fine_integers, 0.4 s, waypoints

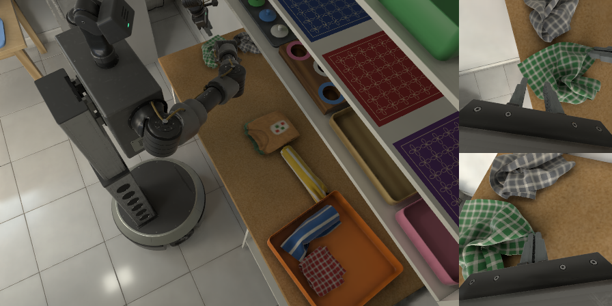R 630 146 863, 51 25 -82, 45 -89 1, 2. L 617 334 925, 33 -18 -93, -56 -83 -4, 33. Base. Camera -63 -752 2175, 27 35 -90, 82 -57 2
62998,14616,86302,-28043,-6647,-8712,197,61701,33354,92519,28781,-9004,5747,3275,0,0,0

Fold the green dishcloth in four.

61461,11602,86776,-27365,-7648,-8881,0,61705,33284,92530,28742,-9099,5793,3275,-4,-1,1
